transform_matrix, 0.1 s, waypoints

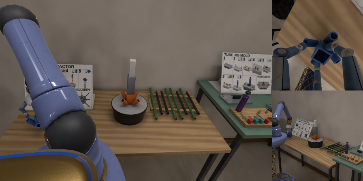R 488 274 107, -1 18 -98, 12 -98 -18, 53, tips 0 -41 146, 27 15 147, -28 15 147. Base. Camera -218 -76 704, 82 -21 -53, -19 -98 8
matrix: 0.992 0.123 -0.013 0.488 0.123 -0.976 0.182 0.274 0.010 -0.182 -0.983 0.107; gripper: 0.053; thumb: 0.000 -0.041 0.146; index: 0.027 0.015 0.147; middle: -0.028 0.015 0.147
base: 0.000 0.000 0.000

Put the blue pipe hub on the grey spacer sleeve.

matrix: 0.991 0.130 -0.020 0.491 0.132 -0.979 0.158 0.262 0.001 -0.160 -0.987 0.138; gripper: 0.037; index: 0.014 0.014 0.143; middle: -0.013 0.013 0.143
base: 0.000 0.000 0.001
